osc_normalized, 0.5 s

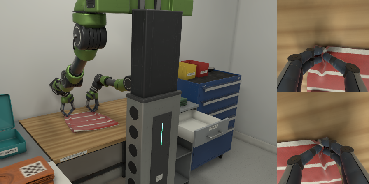R 638 -108 819, 0 -3 -100, -17 -98 3, 0, tips 0 -10 145, 12 5 146, -12 5 146. L 669 79 817, 1 3 -100, -18 -98 -3, 0, tips 0 8 141, 12 -9 144, -12 -8 143. Base. Camera -925 799 1497, 73 -63 -28, -65 -76 3

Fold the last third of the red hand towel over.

[-0.016, 0.002, 0.062, 0.001, -0.086, -0.001, 1.00, 0.000, 0.000, 0.000, 0.000, 0.000, 0.000, 0.000, 0.000, 0.000, -0.014, 0.002, 0.073, -0.034, -0.077, 0.000, 0.99, 0.000, 0.000, 0.000, 0.000, 0.000, 0.000, 0.000, 0.000, 0.000, 0.000, 0.000, 0.000]
